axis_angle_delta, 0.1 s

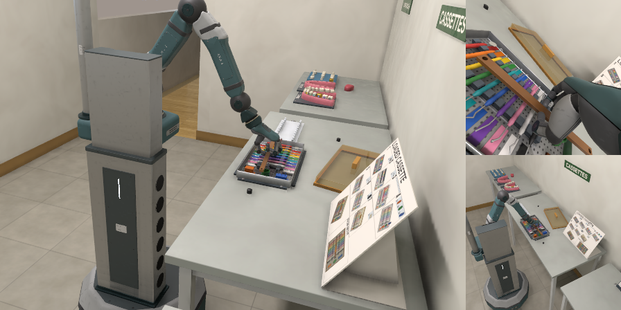R 111 -480 52, 1 -4 -100, 7 -100 4, 5, tips 18 32 107, 19 60 108, 7 44 68. Base. Camera -1235 -727 656, 88 25 -41, 31 -95 7

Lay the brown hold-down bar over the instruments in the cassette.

position: 0.0 0.0 0.0; rotation: 0.08 -0.85 0.53 0.2; gripper: 0.1; thumb: 0.0 0.2 -0.1; index: 0.0 -0.2 -0.1; middle: 0.0 0.0 0.0
base: 4.9 0.0 -0.7
